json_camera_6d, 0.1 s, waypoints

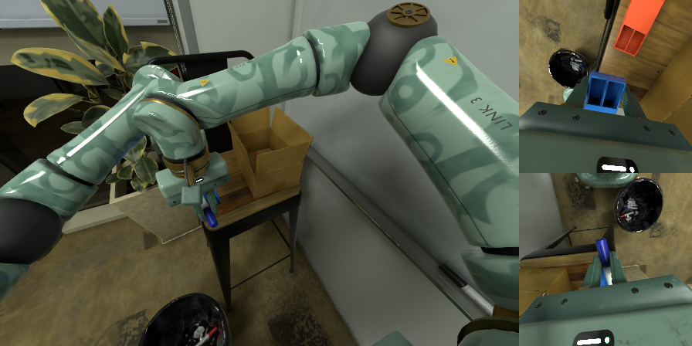R -111 82 371, 4 77 64, -83 38 -40, 17. L -187 -5 475, -2 71 70, 84 -37 40, 55. Base. Head -21 43. Camera 1205, 0 -73 -68
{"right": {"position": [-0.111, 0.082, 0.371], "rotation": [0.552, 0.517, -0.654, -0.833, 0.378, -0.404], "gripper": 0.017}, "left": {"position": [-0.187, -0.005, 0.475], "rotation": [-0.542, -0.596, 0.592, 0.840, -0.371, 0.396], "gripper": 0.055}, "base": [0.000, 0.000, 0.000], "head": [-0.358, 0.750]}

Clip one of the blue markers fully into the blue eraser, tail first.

{"right": {"position": [-0.114, 0.079, 0.375], "rotation": [0.552, 0.519, -0.653, -0.833, 0.378, -0.403], "gripper": 0.007}, "left": {"position": [-0.187, -0.006, 0.475], "rotation": [-0.542, -0.594, 0.594, 0.840, -0.371, 0.396], "gripper": 0.044}, "base": [0.000, 0.000, 0.000], "head": [-0.349, 0.750]}
